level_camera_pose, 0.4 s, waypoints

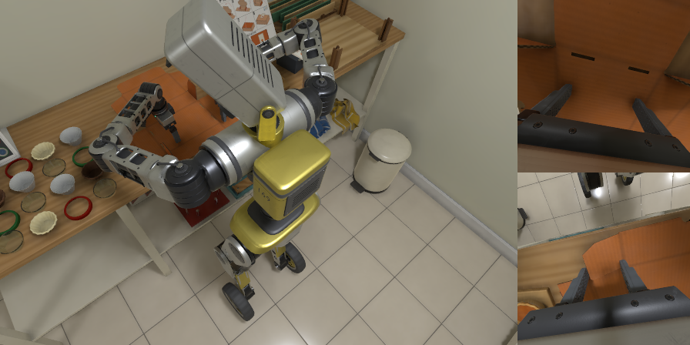R -94 966 904, -3 100 -2, -77 -3 -63, 57. L -330 992 842, 8 100 6, -64 0 77, 110. Base. Camera 1007, 1 84 55, 100 -2 0
R477742476497600498423497437057 L417748461508600506436500577110 B500500500

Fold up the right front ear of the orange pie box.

R479747479496600497423495437055 L418752461508599507436500577110
